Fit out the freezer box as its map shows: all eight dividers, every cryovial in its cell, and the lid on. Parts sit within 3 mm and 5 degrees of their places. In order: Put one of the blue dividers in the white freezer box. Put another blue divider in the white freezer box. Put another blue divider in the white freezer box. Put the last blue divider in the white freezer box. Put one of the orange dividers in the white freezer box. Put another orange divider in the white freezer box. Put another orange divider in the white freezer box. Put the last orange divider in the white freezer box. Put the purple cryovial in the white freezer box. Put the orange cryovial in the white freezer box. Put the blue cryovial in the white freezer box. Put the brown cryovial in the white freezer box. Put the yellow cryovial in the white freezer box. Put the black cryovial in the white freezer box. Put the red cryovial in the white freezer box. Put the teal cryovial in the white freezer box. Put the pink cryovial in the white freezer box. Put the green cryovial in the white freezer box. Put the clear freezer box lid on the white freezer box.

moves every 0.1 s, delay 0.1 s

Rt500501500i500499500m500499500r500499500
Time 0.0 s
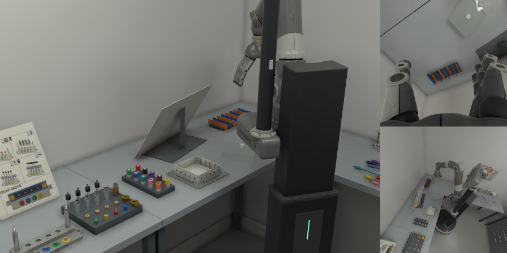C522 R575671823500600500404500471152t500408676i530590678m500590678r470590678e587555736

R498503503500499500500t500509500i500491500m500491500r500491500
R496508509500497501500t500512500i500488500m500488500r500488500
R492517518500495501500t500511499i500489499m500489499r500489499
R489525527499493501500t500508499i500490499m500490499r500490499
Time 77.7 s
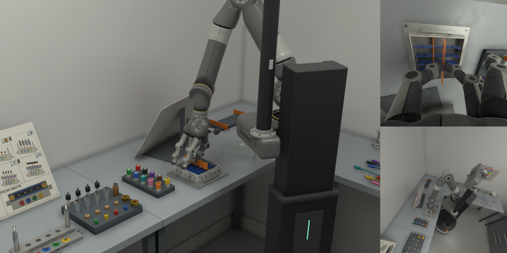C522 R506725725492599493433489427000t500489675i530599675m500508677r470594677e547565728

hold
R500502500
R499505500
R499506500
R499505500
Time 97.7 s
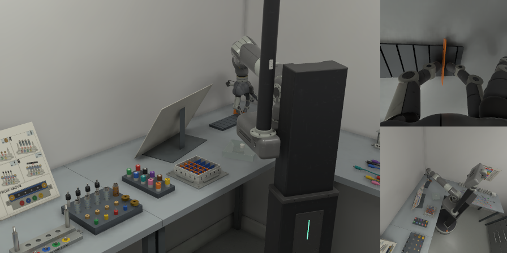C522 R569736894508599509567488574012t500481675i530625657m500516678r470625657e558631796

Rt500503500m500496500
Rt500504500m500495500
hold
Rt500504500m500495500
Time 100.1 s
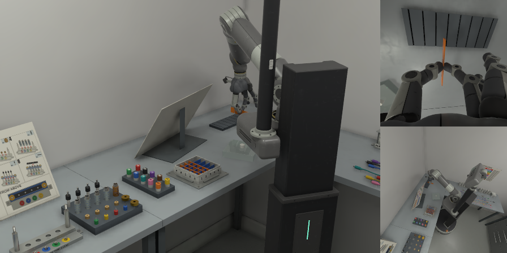C522 R562721856507599510567488574000t500488674i530598675m500508677r470594676e543596772

R488500448
R487500449e490480469
R485500449e490482468
R484500449e493482468
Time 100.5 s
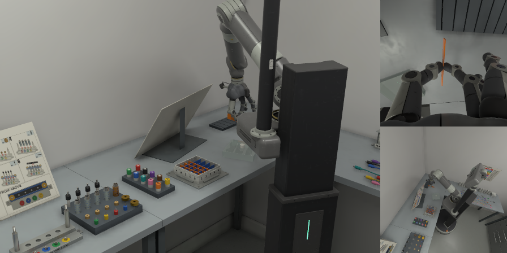C522 R556721833507599509567489573000t500488674i530598675m500508677r470594676e539585758

R484500449e495483468
R484500450e495485468
R482500450e496487467
R481500450e497488467
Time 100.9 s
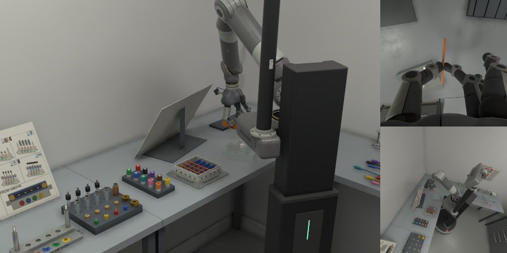C522 R549721810507599509567489573000t500488674i530598675m500508677r470594676e537577743

R480501449498500500500e497489467
R480500450e498491466
R480500451e499492465
R479500451e499493465
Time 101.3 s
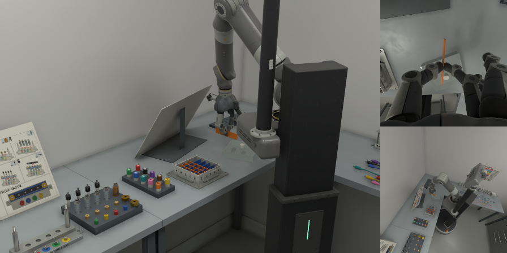C522 R540721787507599508567489573000t500488674i530598675m500508677r470594676e536572728

R478500451e500494464
R478500451e501495464
R478500451e502497464
R477500452e503498464
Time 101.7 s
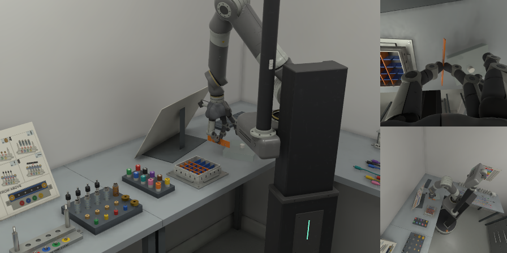C522 R530721765507599508567489573000t500488674i530598675m500508677r470594676e536569711

R477500452499500501500e504500464
R477500452
R479503456
R481506462499500500500
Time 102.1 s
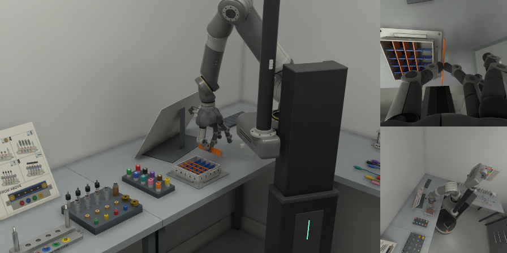C522 R519721744506600508568490573000t500488674i530598675m500508677r470594676e537569693

R487509474
R494510487
R498508496
R499504500
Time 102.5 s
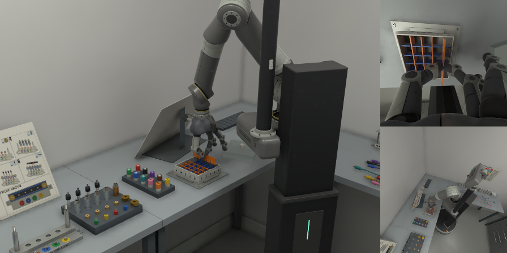C522 R515726734507600507568490573000t500488674i530598675m500508677r470594676e536571686

hold
hold
hold
R500502500
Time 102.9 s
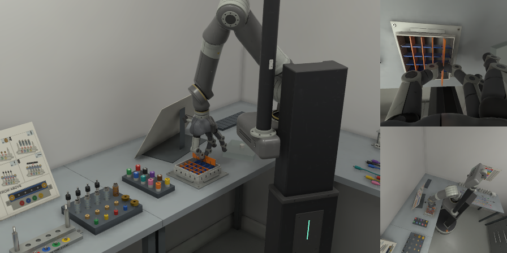C522 R514726734507600507568491573000t500488674i530598675m500508677r470594676e535572686

R500504500
R500505499500499500500
R500505499
R500505500
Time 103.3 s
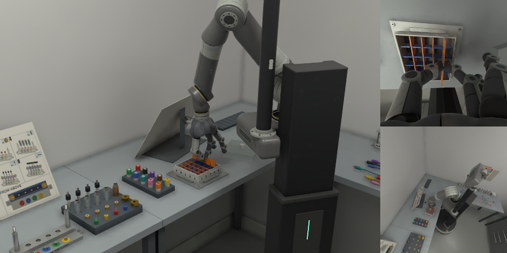C522 R514728734507600507567491574000t500488674i530598675m500508677r470594676e534573687

R500506500
R500506500
R501505500
R501505500
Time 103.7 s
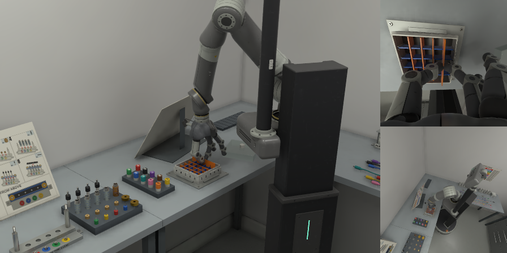C522 R514731734507600507567491574000t500488674i530598675m500508677r470594676e531574688

R500505500
R500505500
R500503500
R500501500500500501500
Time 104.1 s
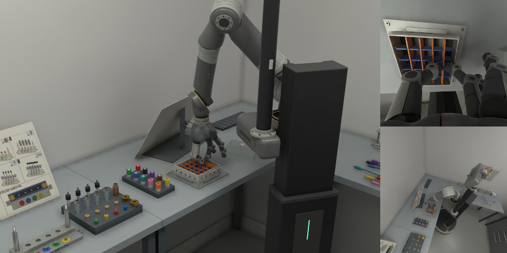C522 R514733734507600507567491574000t500488674i530598675m500508677r470594676e530575689

hold
hold
hold
R500499500t500512495i500499500m500482492
